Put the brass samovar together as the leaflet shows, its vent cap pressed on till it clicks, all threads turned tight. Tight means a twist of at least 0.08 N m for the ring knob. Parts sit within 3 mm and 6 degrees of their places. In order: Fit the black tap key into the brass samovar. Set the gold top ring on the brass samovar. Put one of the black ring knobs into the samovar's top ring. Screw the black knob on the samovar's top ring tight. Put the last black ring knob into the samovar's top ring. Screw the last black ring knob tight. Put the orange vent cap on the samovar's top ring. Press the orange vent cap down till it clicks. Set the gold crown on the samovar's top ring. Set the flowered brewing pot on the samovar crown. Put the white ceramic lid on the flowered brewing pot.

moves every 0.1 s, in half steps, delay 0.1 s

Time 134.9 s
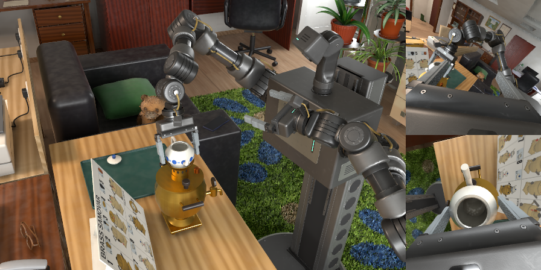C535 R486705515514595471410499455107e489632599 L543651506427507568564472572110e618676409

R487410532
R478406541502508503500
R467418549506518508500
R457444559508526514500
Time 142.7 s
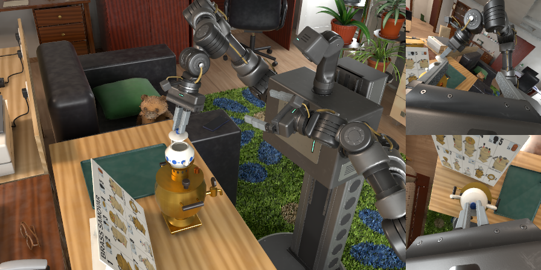C535 R486683516478594474423499564014e502619597 L543651506427507568564472572110e618676409

hold
hold
hold
hold
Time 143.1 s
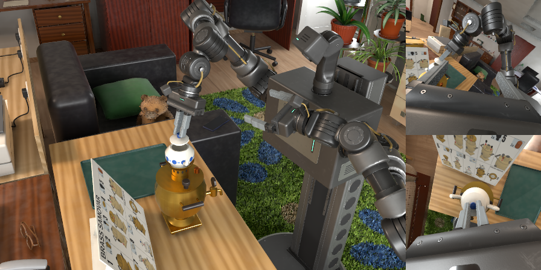C535 R486685516479594474422500563014e500620597 L543651506427507568564472572110e618676409

R500516500
R500526500501500502500
R500528500
R499522498
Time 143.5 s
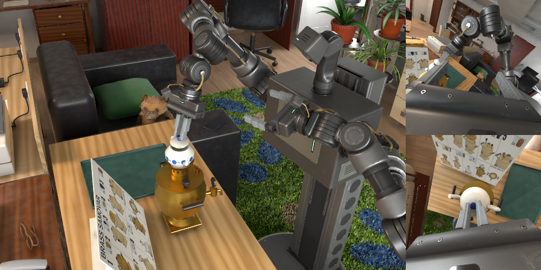C535 R486688516478594474422499563014e499621596 L543651506427507568564472572110e618676409

R500518500
R501516502
hold
R500506500
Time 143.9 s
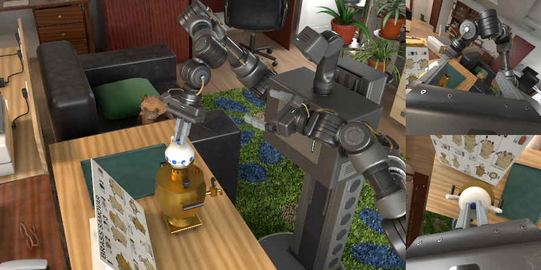C535 R486691516478594474422499563014e498623596 L543651506427507568564472572110e618676409

hold
hold
R500504500500500500512
hold
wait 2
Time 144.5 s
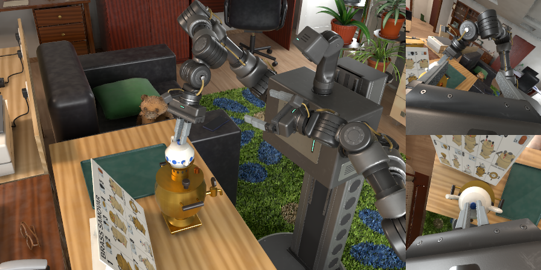C535 R486692516478594474422500563021e498623596 L543651506427507568564472572110e618676409

R504488505
R510462513e526472515
R521446525
R534450539
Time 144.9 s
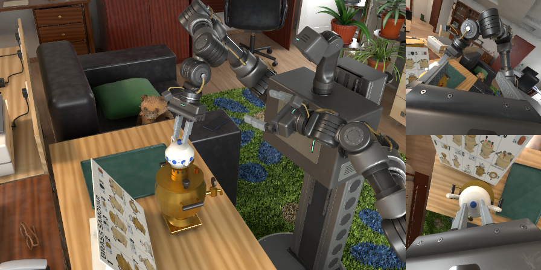C535 R487689516478594474422499563026e499621597 L543651506427507568564472572110e618676409

R547460557500500500534
R556470576
R556480576
R549486563502500499500
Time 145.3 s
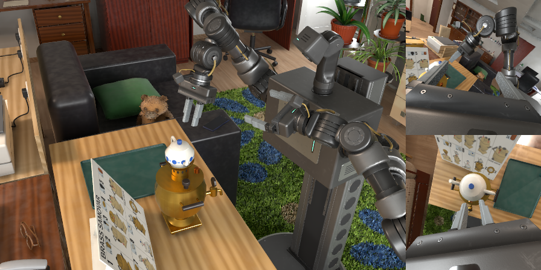C535 R497679529478594474422499563040e504616611 L543651506427507568564472572110e618676409

R531494539
hold
R502502503
hold
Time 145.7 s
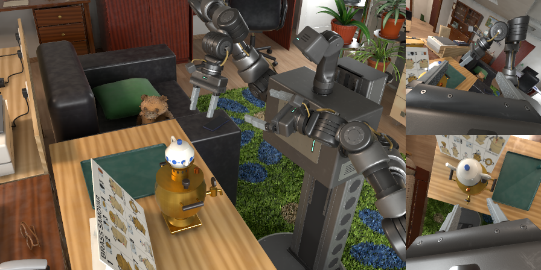C535 R503677536478594474422499563060e505615615 L543651506427507568564472572110e618676409

R500502500
hold
hold
hold
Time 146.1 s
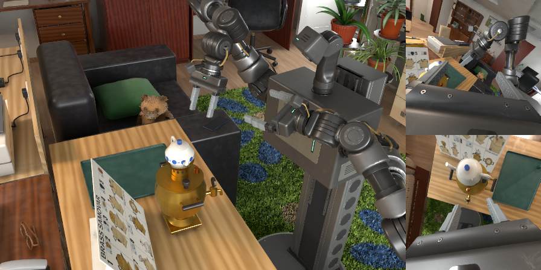C535 R502677536478594474422499563060e505615615 L543651506427507568564472572110e618676409

hold
hold
hold
hold
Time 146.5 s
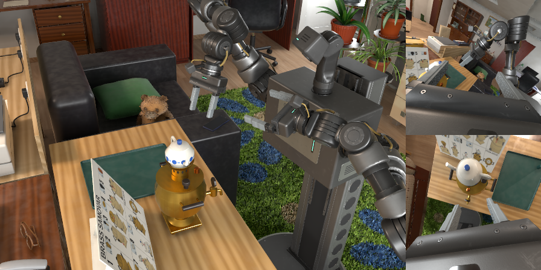C535 R502677536478594475422499563060e505615615 L543651506427507568564472572110e618676409

hold
hold
hold
hold
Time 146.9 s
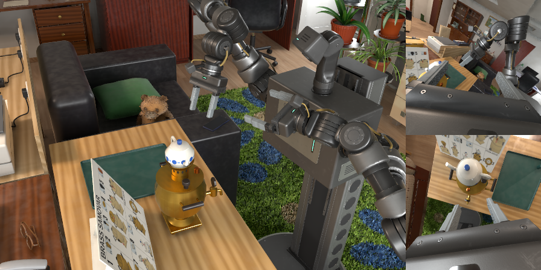C535 R502677536478594474422499563060e505615615 L543651506427507568564472572110e618676409

done
